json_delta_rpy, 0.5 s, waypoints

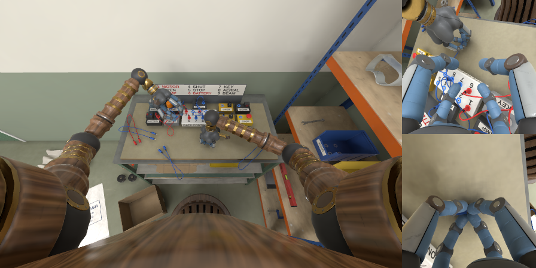R 543 -55 38, 0 0 -100, -39 92 0, 7, tips 0 -17 177, 10 -2 173, -1 10 173, -17 3 177. L 644 145 217, -33 -63 -71, -88 47 0, 58, tips 0 39 179, 39 0 179, 0 -39 179, -39 0 179. Base. Head 0 60. Camera 105 1 919, 50 0 -87, 0 -100 0

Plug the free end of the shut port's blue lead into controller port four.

{"right": {"position": {"x": 2.3, "y": 3.9, "z": 53.0}, "rotation": {"roll": 4.4, "pitch": -4.2, "yaw": 11.0}, "grip": 0.00, "thumb": {"thumb_x": 0.0, "thumb_y": 5.0, "thumb_z": -2.6}, "index": {"index_x": -3.1, "index_y": 1.7, "index_z": -1.1}, "middle": {"middle_x": 1.1, "middle_y": -2.9, "middle_z": -1.0}, "ring": {"ring_x": 10.0, "ring_y": -7.0, "ring_z": -5.0}}, "left": {"position": {"x": -0.1, "y": 0.1, "z": -0.1}, "thumb": {"thumb_x": 0.0, "thumb_y": 0.7, "thumb_z": 0.1}, "index": {"index_x": 0.3, "index_y": 0.0, "index_z": 0.1}, "middle": {"middle_x": 0.0, "middle_y": -0.3, "middle_z": 0.1}, "ring": {"ring_x": -0.6, "ring_y": 0.0, "ring_z": 0.0}}, "head": {"pan": 0.1, "tilt": 0.0}}
